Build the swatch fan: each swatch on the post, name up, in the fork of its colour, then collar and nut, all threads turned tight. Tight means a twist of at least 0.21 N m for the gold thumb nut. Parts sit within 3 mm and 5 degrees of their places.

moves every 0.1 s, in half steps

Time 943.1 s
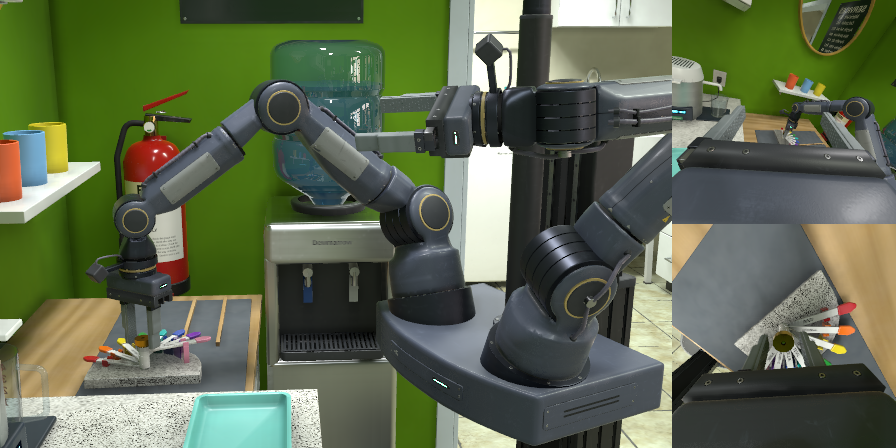C514 R414634565500600500412500548044e474531586 L510527489406507532529471591110e637520502

hold
hold
R502486502
R504470502
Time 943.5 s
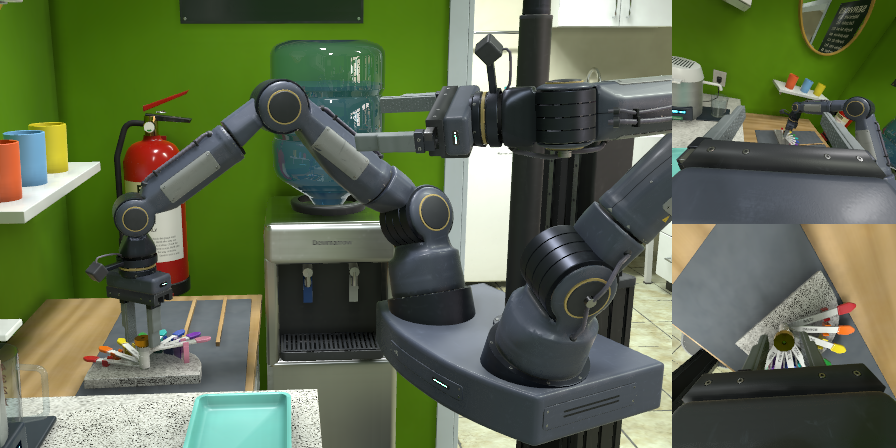C514 R414632565501600500412501548044e475530586 L510527489406507532529471591110e637520502

R506444504
R512428505
R529428510
R547438517
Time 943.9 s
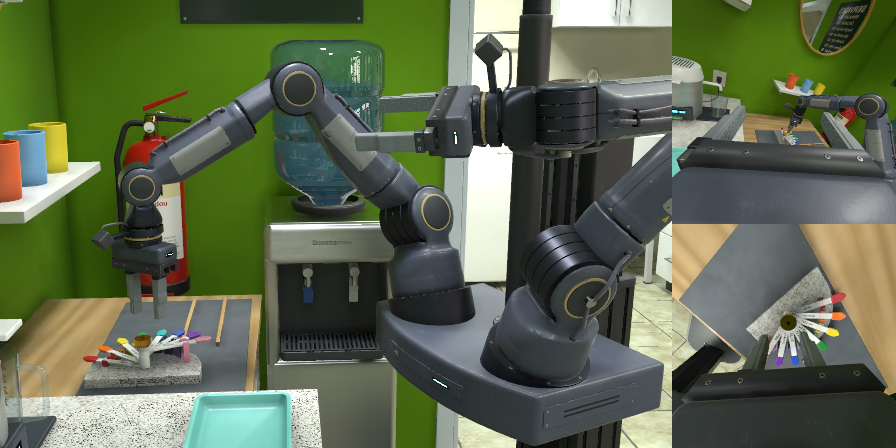C514 R418619567500600500412500548044e481523589 L510527489406507532529471591110e637520502

R553458519e544458531
R551474519e538466530
R539488516e525478520
R527494510
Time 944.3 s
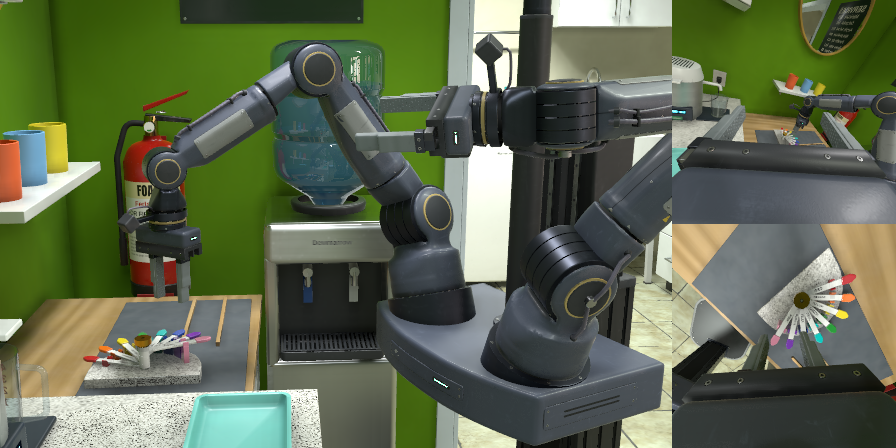C514 R427614570500600500412500548044e489516595 L510527489406507532529471591110e637520502

hold
R504498502
hold
hold
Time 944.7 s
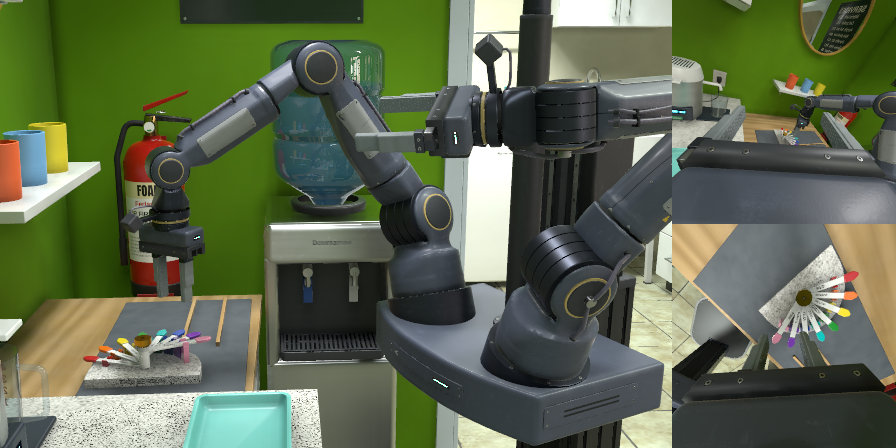C514 R428614570500600500412500548044e490515596 L510527489406507532529471591110e637520502

hold
hold
hold
hold
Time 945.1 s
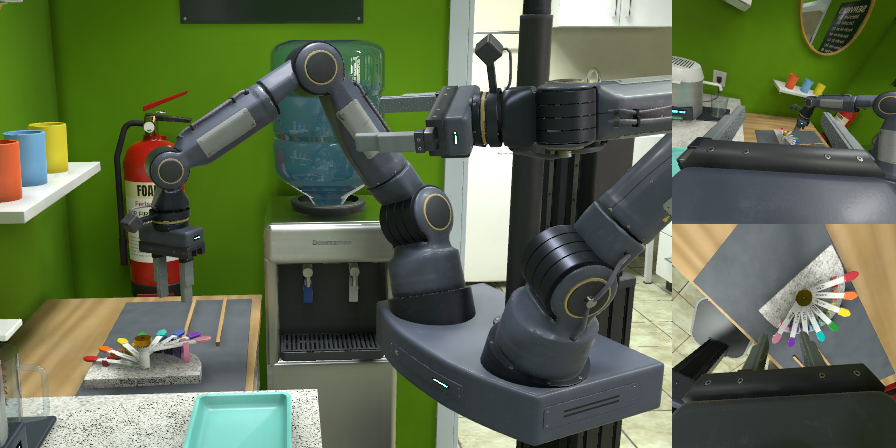C514 R428614570501600500412500548044e490515596 L510527489406507532529471591110e637520502

done
